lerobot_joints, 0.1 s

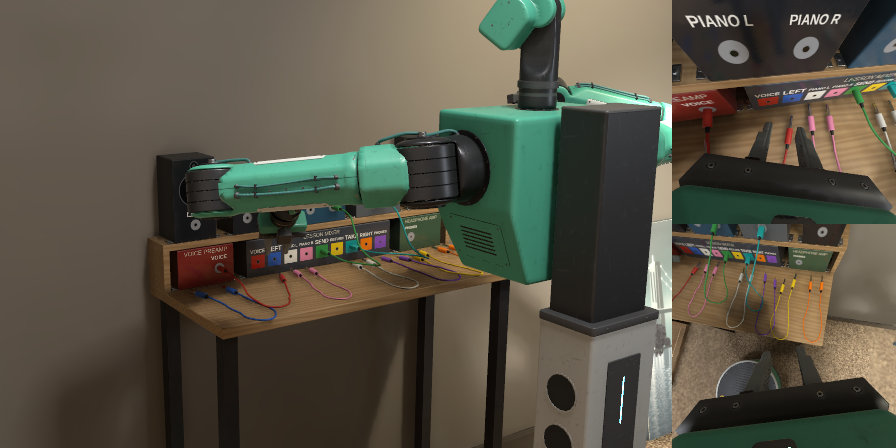R joints 86 86 -66 140 89 -80 35, 433 -332 282, 44 16 -88, 34 -94 0, 37. L joints 80 44 -95 99 50 -51 51, 713 176 88, 61 -20 -77, -33 -94 -1, 34. Torso joints 664. Base. Camera -1108 1250 632, 80 -55 -22, -56 -83 1
{"right_j1.pos": 85.8, "right_j2.pos": 85.9, "right_j3.pos": -65.8, "right_j4.pos": 139.5, "right_j5.pos": 89.1, "right_j6.pos": -80.2, "right_j7.pos": 35.1, "right_grip.pos": 33, "left_j1.pos": 80.1, "left_j2.pos": 43.7, "left_j3.pos": -95.1, "left_j4.pos": 99.4, "left_j5.pos": 49.9, "left_j6.pos": -50.5, "left_j7.pos": 51.1, "left_grip.pos": 31, "t1.pos": 664.4, "forward.pos": 0.0, "left.pos": 0.0, "turn_left.pos": 0.0}

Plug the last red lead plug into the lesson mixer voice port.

{"right_j1.pos": 85.8, "right_j2.pos": 85.9, "right_j3.pos": -65.8, "right_j4.pos": 139.5, "right_j5.pos": 89.1, "right_j6.pos": -80.2, "right_j7.pos": 35.1, "right_grip.pos": 33, "left_j1.pos": 79.9, "left_j2.pos": 42.7, "left_j3.pos": -95.1, "left_j4.pos": 99.2, "left_j5.pos": 50.7, "left_j6.pos": -49.6, "left_j7.pos": 49.0, "left_grip.pos": 31, "t1.pos": 664.4, "forward.pos": 0.0, "left.pos": 0.0, "turn_left.pos": 0.0}
